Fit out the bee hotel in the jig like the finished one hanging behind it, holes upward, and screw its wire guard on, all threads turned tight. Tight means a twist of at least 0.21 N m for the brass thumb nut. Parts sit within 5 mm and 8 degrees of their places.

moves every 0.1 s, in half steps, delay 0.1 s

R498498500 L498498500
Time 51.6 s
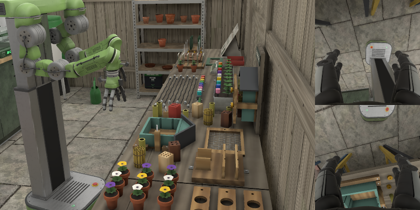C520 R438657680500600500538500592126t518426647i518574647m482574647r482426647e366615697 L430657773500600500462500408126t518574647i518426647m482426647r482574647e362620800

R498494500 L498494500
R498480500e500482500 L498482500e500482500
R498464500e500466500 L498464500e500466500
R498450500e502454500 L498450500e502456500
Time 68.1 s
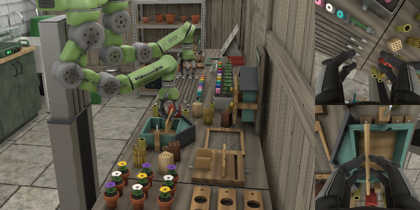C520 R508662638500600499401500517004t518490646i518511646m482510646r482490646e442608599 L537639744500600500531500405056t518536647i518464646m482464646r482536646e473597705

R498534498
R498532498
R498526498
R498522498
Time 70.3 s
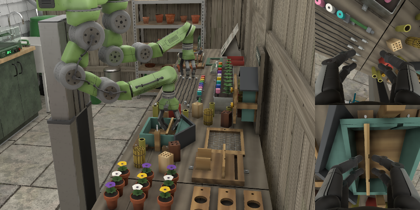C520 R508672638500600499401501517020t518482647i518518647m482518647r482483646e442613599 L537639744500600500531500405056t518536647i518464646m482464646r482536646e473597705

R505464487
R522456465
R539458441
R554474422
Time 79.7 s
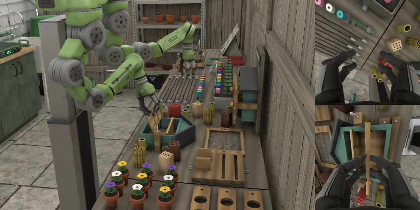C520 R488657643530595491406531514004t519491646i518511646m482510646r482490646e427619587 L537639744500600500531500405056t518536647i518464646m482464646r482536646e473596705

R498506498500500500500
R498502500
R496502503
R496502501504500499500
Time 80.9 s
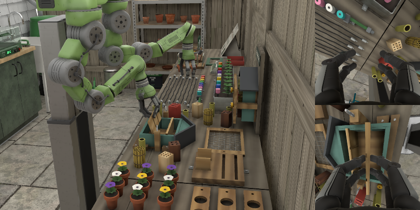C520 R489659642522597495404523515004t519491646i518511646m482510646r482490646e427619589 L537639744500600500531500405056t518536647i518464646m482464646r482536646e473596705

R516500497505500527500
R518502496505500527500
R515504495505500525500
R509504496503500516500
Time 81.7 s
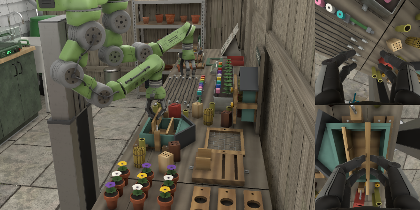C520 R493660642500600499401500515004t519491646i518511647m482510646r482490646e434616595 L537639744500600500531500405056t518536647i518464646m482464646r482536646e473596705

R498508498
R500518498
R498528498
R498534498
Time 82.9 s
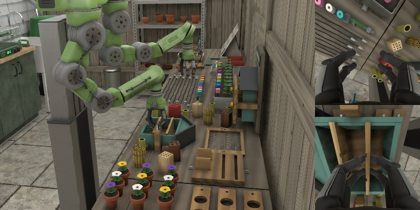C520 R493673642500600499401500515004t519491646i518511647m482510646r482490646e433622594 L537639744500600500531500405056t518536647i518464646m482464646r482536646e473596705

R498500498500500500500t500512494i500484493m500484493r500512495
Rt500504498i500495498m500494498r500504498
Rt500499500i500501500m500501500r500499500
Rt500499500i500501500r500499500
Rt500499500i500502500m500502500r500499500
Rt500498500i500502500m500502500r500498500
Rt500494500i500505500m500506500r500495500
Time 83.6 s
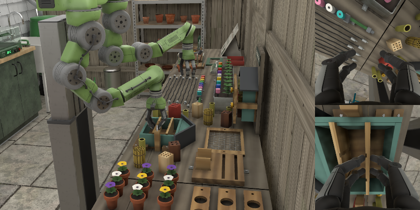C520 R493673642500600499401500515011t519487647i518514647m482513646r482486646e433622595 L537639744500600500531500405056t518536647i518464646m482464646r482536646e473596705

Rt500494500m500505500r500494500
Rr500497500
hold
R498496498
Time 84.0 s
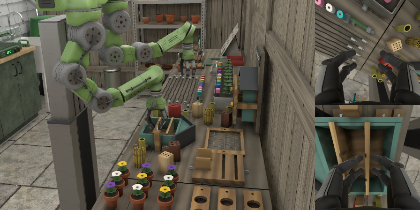C520 R493673642500600499401500515020t519482647i518518647m482518647r482482646e433622595 L537639744500600500531500405056t518536647i518464646m482464646r482536646e473596705

R498484498
R499470496500498500500
R505448485500492500500
R514432469500482500500
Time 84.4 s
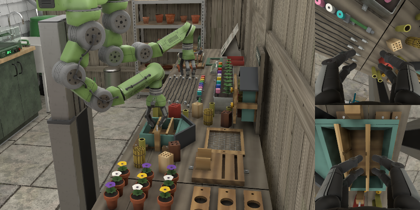C520 R494665640500600499401500511020t519482647i518518647m482518647r482482646e434619595 L537639744500600500531500405056t518536647i518464646m482464646r482536646e473596705

R527440444500472500500
R542460422500464500500
R549478411500458500500
R553488406498452500500
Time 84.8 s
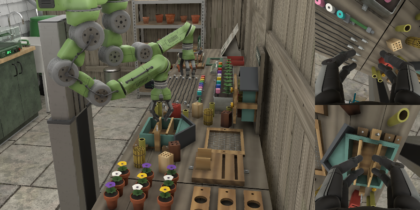C520 R503657623500600500401500483020t519482647i518518647m482518647r482482646e434613593 L537639744500600500531500405056t518536647i518464646m482464646r482536646e473596705

R552496404498448498500
R553498406500446498500
R551500406500444498500
R553500406498442498500
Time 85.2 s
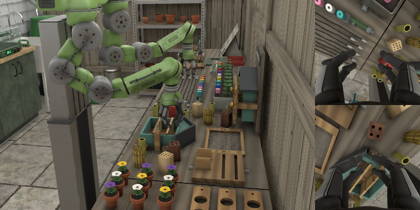C520 R515657603500600500416500445020t519482647i518518647m482518647r482482646e439609593 L537639744500600500531500405056t518536647i518464646m482464646r482536646e473596705

R553500406498442498500
R552498404498442498500
R552500404500444498500
R553500406500446498500
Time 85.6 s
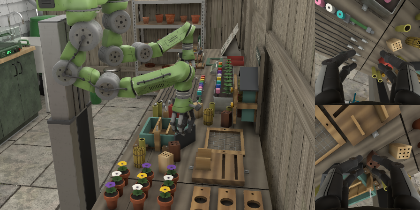C520 R526657583500600501446500416020t519482647i518518647m482518647r482482646e449605590 L537639744500600500531500405056t518536647i518464646m482464646r482536646e473596705

R553504406498450498500
R553508406498454498500
R548520415500462498500
R540530427500468498500
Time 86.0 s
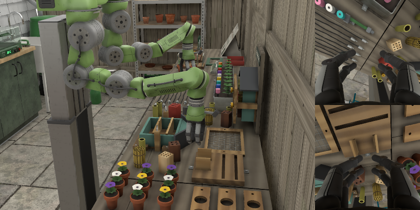C520 R537660564500600501474501403020t519482647i518518647m482518647r482482646e461602583 L537639744500600500531500405056t518536647i518464646m482464646r482536646e473596705

R525534452498478498500
R512530477498488498500
R503518495
R500504500
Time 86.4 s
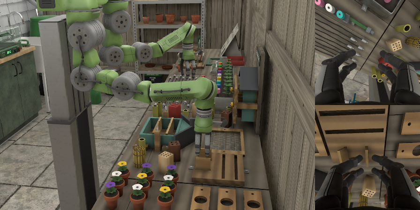C520 R540665560500600500482500402020t519482647i518518647m482518647r482482646e466603581 L537639744500600500531500405056t518536647i518464646m482464646r482536646e473596705

hold
hold
R498500500
hold
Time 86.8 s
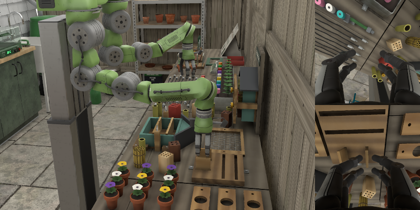C520 R540665560500600500482500402020t519482647i518518647m482518647r482482646e465603581 L537639744500600500531500405056t518536647i518464646m482464646r482536646e473596705

R498500500
hold
hold
R498506500
R498516500
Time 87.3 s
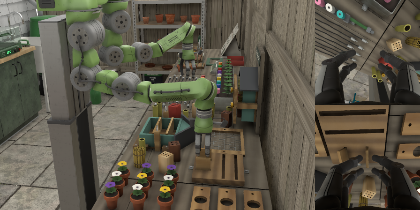C520 R540666560500600500482500402020t519482647i518518647m482518647r482482646e465603581 L537639744500600500531500405056t518536647i518464646m482464646r482536646e473596705

R500526500
R500532500
R498530500502498500500
R498520498
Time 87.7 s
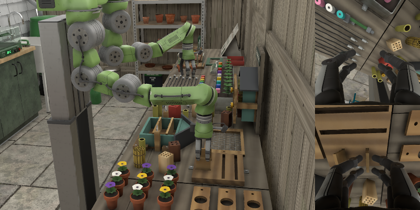C520 R540673560500600500483500401020t519482647i518518647m482518647r482482646e466606581 L537639744500600500531500405056t518536647i518464646m482464646r482536646e473596705

R498510498500500498500
hold
hold
hold
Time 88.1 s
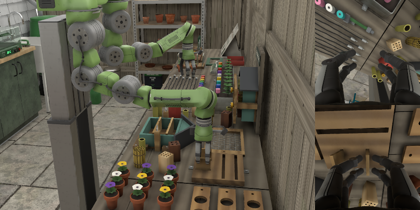C520 R540674560500600500483500401020t519482647i518518647m482518647r482482646e466607581 L537639744500600500531500405056t518536647i518464646m482464646r482536646e473596705

hold
Rt500503500i500496500m500497500r500502500
Rt500506500i500494500m500495500r500505500
Ri500494500
Rt500506500i500494500m500495500r500505500
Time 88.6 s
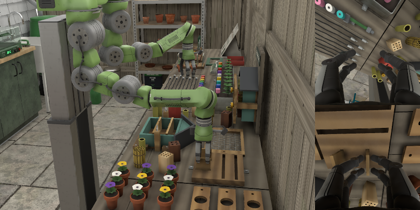C520 R540674560500600500483500401010t519487647i518513647m482514647r482486647e466607581 L537639744500600500531500405056t518536647i518464646m482464646r482536646e473596705

Rt500505500i500494500m500495500r500505500
Rt500506500i500494500m500495500r500505500
Rt500500499i500499499m500498500r500505500
Rt500504498i500493497m500495498r500504498
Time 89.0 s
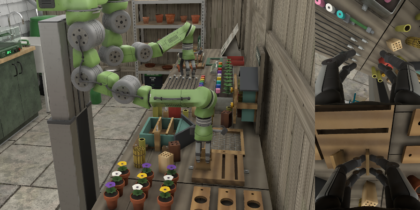C520 R540674560500600500483500401006t519489647i518511648m482511647r482490647e466606581 L537639744500600500531500405056t518536647i518464646m482464646r482536646e473596705

Rt500509496i500486494m500489495r500510495
Rt500513494i500481491m500483492r500515492
R498496498t500513494m500483492r500516492
R498484498r500515493
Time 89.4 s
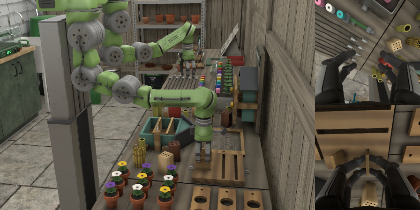C520 R540674560500600500483500401003t519491647i518510647m482510646r482491646e466606581 L537639744500600500531500405056t518536647i518464646m482464646r482536646e473596705

R498468500
R493444505502500500500
R487424515504500499500
R475420536505500497500
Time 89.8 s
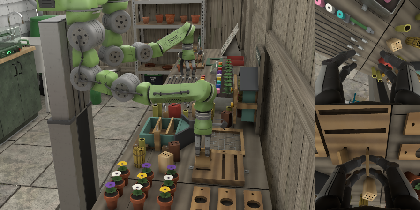C520 R539663562501600501483501401003t519491647i518510647m482510646r482491646e464603581 L537639744500600500531500405056t518536647i518464646m482464646r482536646e473596705

R461432559507500496500
R448454576511500496500
R444474585512500498500
R440488587514500497500
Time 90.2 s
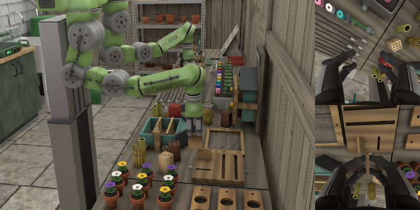C520 R530652577505600508483508402003t519491647i518510647m482510646r482491646e452602586 L537639744500600500531500405056t518536647i518464646m482464646r482536646e473596705

R440496589513500495500
R440500589513500495500
R440502589513500495500
R440502587514500497500
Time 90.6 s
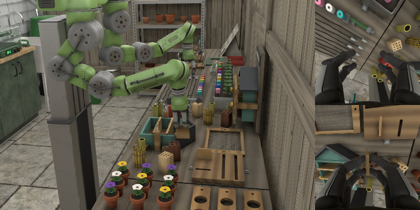C520 R518651596509598516484517403003t519491647i518510647m482510646r482491646e437605590 L537639744500600500531500405056t518536647i518464646m482464646r482536646e473596705

R438502590514500497500
R440500589513498495500
R440502589513498495500
R444500585512500498500
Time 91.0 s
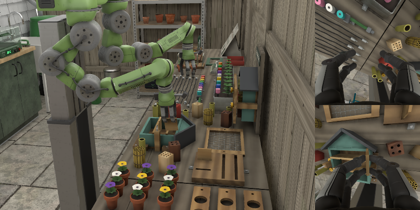C520 R506651616513596524485526405003t519491647i518510647m482510646r482491646e423608590 L537639744500600500531500405056t518536647i518464646m482464646r482536646e473596705

R448500576510500498500
R460500557
R475500536504500499500
R487500515
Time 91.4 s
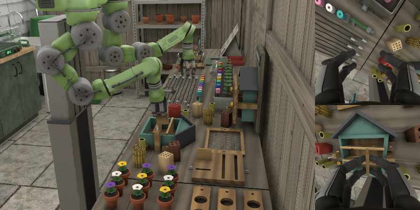C520 R498651629514595528485530406003t519491647i518510647m482510646r482491646e418610587 L537639744500600500531500405056t518536647i518464646m482464646r482536646e473596705

hold
hold
hold
hold
R498508500498500500500
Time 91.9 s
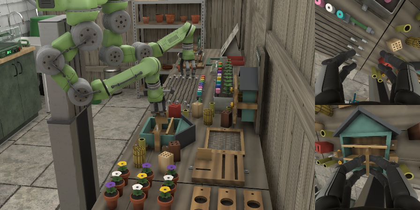C520 R497652629514595529485531406003t519491647i518510647m482510646r482491646e418610587 L537639744500600500531500405056t518536647i518464646m482464646r482536646e473596705

R498516500495500503500
R498520500e509516502 Le500498500
R500516498
R498510498
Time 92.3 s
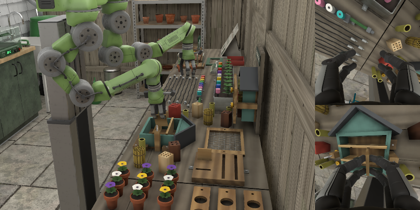C520 R497656629512596526485528405003t519491647i518510647m482510646r482491646e419612587 L537639744500600500531500405056t518536647i518464646m482464646r482536646e473596705

R498506498
R496504499500500502500
R496500499501500504500
R500502498502500510500
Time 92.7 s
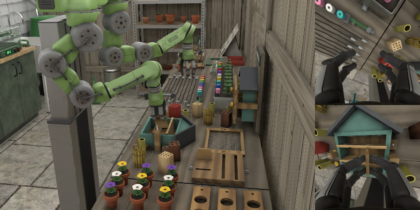C520 R497657629510596527484528405003t519491647i518509647m482510646r482491646e419613587 L537639744500600500531500405056t518536647i518464646m482464646r482536646e473596705

R505502497503500514500
R503502495502500510500
R499500496
R497498496498500502500
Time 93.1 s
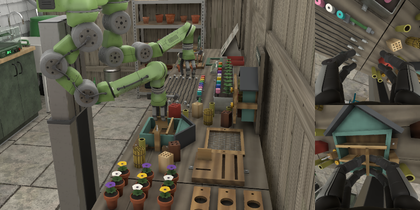C520 R498657629505596528482528406003t519491647i518510647m482510646r482491646e423612589 L537639744500600500531500405056t518536647i518464646m482464646r482536646e473596705

R498498498494500501500
R499500504488500502500
R500500510480500504500
R501502516476498505500
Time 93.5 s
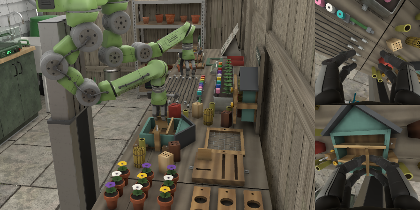C520 R498657630503598519482520404002t519491647i518510647m482510646r482491646e426611590 L537639744500600500531500405056t518536647i518464646m482464646r482536646e473596705

R502504518473500505500
R502504518473500505500
R500504518474500503500
R498502511484500501500
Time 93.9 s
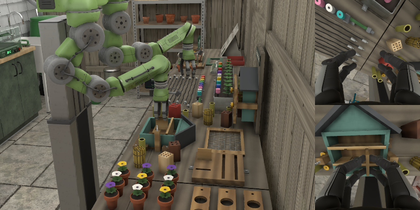C520 R499658634499600498482498402003t519491647i518510647m482510646r482491646e434608594 L537639744500600500531500405056t518536647i518464646m482464646r482536646e473596705

hold
hold
hold
hold
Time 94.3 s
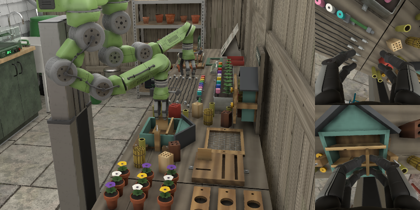C520 R499658634499600497482497402003t519491647i518510647m482510646r482491646e435608595 L537639744500600500531500405056t518536647i518464646m482464646r482536646e473596705

hold
R497498496
hold
hold
hold
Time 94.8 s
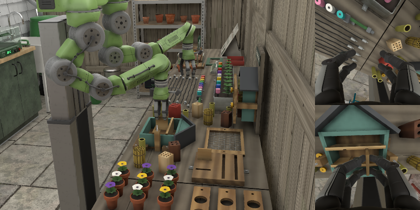C520 R499658633499600497482497402003t519491647i518510647m482510646r482491646e435608595 L537639744500600500531500405056t518536647i518464646m482464646r482536646e473596705

R498510498
R498520500498502500500
R498530500
R498536498
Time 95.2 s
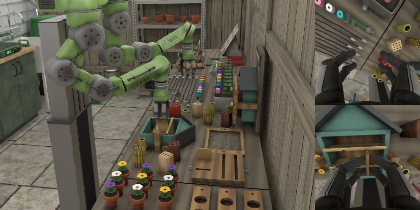C520 R499663634499600496481496402003t519491647i518510647m482510646r482491646e435609595 L537639744500600500531500405056t518536647i518464646m482464646r482536646e473596705

R498540498
R498540498
R497532496
R498524498502500498500
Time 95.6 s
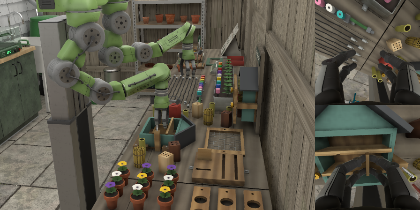C520 R499671633499600496481496402003t519491647i518510647m482510646r482491646e435613595 L537639744500600500531500405056t518536647i518464646m482464646r482536646e473596705

R498516498
R498510498
hold
hold
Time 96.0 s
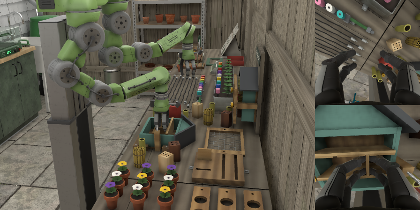C520 R499673634499600497481497402003t519491647i518510647m482510646r482491646e434614594 L537639744500600500531500405056t518536647i518464646m482464646r482536646e473596705

Rt500509496i500486494m500487494r500511495
Rt500503499i500495498m500496498r500504498
Rt500499500i500501500m500501500r500499500
Rt500499500i500501500m500501500r500499500
Rt500498500i500501500m500502500r500498500
Rt500498500i500502500m500502500r500498500
Rt500494500i500506500m500506500r500495500
Rt500494500i500507499m500507500r500494500
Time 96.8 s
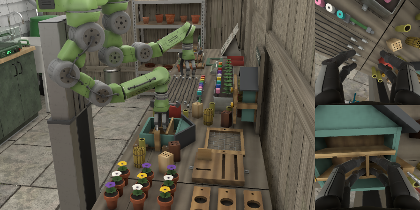C520 R499673633499600497481497402009t519488647i518513647m482513647r482488646e434614594 L537639744500600500531500405056t518536647i518464646m482464646r482536646e473596705

Ri500505499m500505500
hold
R498496498
R498484498
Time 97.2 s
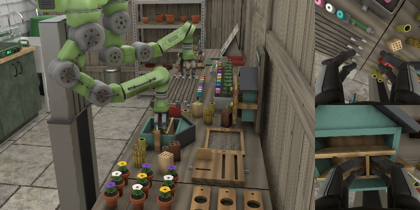C520 R499673633499600497481497402020t519482647i518518646m482518647r482482646e434614594 L537639744500600500531500405056t518536647i518464646m482464646r482536646e473596705

R501470494
R515458475
R535456452
R554468432
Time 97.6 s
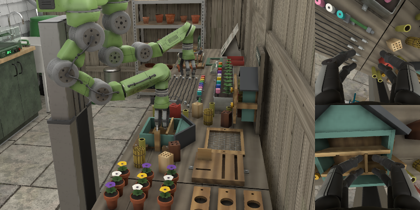C520 R502666630500600497481497402020t519482647i518518646m482518647r482482646e436611594 L537639744500600500531500405056t518536647i518464646m482464646r482536646e473596705

R566484420500498500500
R570494413502498500500
R570498413
R568498413
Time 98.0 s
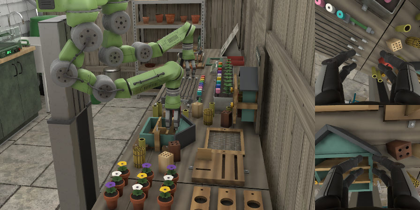C520 R516663613499600498482498402020t519482647i518518646m482518647r482482646e444609594 L537639744500600500531500405056t518536647i518464646m482464646r482536646e473596705

R568498413502500498500
R568500413
R568500413
R567502417500498498500
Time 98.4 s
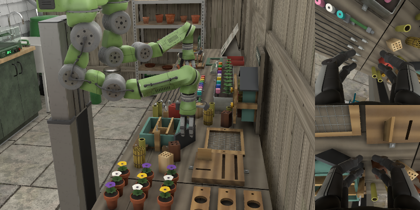C520 R533663592499600500482500402020t519482647i518518646m482518647r482482646e457607591 L537639744500600500531500405056t518536647i518464646m482464646r482536646e473596705

R562504422
R544508444
R526508466
R509506486
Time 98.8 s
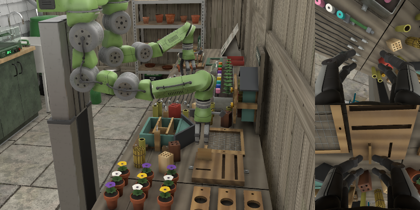C520 R544665580499600500483500402020t519482647i518518646m482518647r482482646e467605587 L537639744500600500531500405056t518536647i518464646m482464646r482536646e473596705

hold
R498498500
hold
R498500498
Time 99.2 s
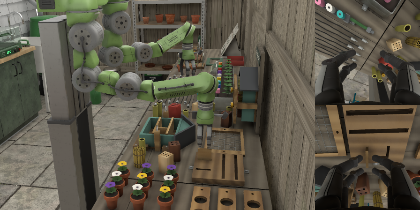C520 R544665580500600500483500402020t519482647i518518646m482518647r482482646e467605587 L537639744500600500531500405056t518536647i518464646m482464646r482536646e473596705

R498508498502500498500
R498516500
R498526500
R498534500
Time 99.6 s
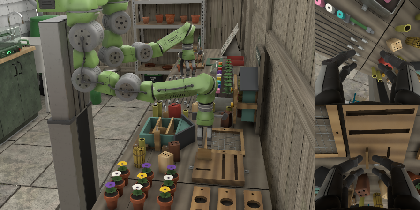C520 R544669580501600500483500402020t519482647i518518646m482518647r482482646e467607587 L537639744500600500531500405056t518536647i518464646m482464646r482536646e473596705

R498530500
R498520500
R498508498
R498502498
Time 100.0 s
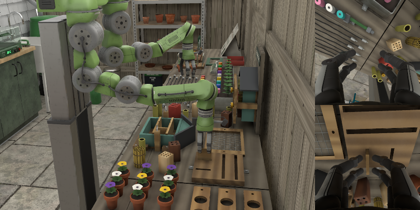C520 R544673580500600500483500402020t519482647i518518646m482518647r482482646e467609587 L537639744500600500531500405056t518536647i518464646m482464646r482536646e473596705

hold
hold
Rt500504500i500498500m500497500r500502500
Rt500506500i500496500m500495500r500504500
Rt500506500i500496500m500495500r500504500
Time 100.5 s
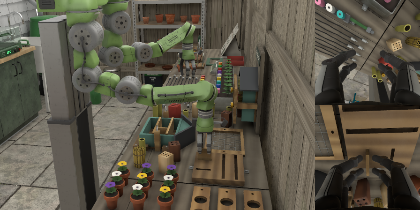C520 R544674580501600500483500402017t519484647i518518646m482517647r482483646e467609587 L537639744500600500531500405056t518536647i518464646m482464646r482536646e473596705

Rt500506500i500495500m500495500r500504500
Rt500506500i500495500m500495500r500504500
Rt500506500i500495500m500495500r500504500
Rt500501499i500499500m500498500r500505500
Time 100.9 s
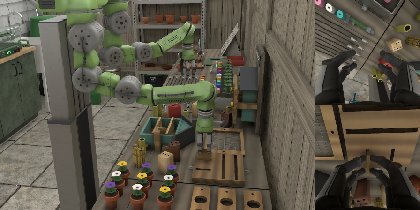C520 R544674580501600500483500402006t519491647i518513647m482512647r482488646e467609587 L537639744500600500531500405056t518536647i518464646m482464646r482536646e473596705

Rm500500499r500505500
Rt500504499i500498499m500497499r500501500
Rt500508497i500491496m500490496r500506497
Rt500512495i500485494m500484493r500511494
